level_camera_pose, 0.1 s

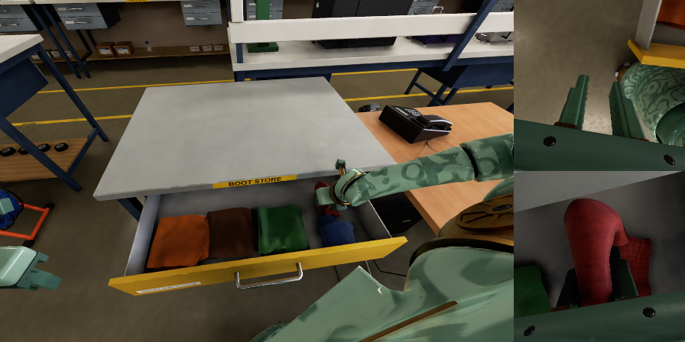R 227 569 370, -6 90 42, 99 0 15, 21. L -393 405 83, 0 100 1, 100 0 2, 24. Base. Head -31 49. Camera 1259, 0 75 66, 100 0 0
R557642342494590542599500515021 L402601271500600501600500502024 B500500500 E500500

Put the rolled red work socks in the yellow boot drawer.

R554644343494590544599500515017
